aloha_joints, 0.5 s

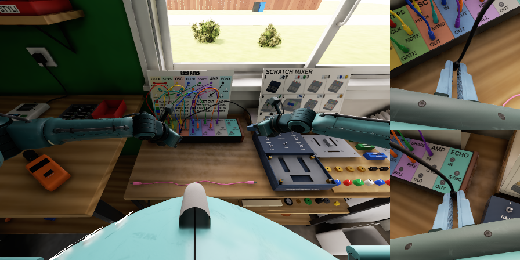R joints 86 66 -108 107 63 -29 25, 537 -252 136, 60 35 -73, 52 -86 2, 9. L joints 77 42 -97 116 46 -55 46, 483 74 128, 50 -33 -80, -63 -77 -8, 9. Torso joints 371. Base. Head 0 46. Camera 110 0 560, 70 0 -72, 0 -100 0
[1.347, 0.736, -1.688, 2.019, 0.796, -0.966, 0.805, 0.09, 1.508, 1.144, -1.885, 1.873, 1.095, -0.504, 0.444, 0.09, 0.371, 0.000, 0.000, 0.000, -0.001, 0.802]

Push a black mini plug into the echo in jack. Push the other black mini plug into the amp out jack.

[1.290, 0.376, -1.650, 1.758, 0.660, -0.993, 0.993, 0.00, 1.439, 0.837, -1.857, 1.520, 1.167, -0.427, 0.435, 0.00, 0.370, 0.000, 0.000, 0.000, -0.001, 0.800]
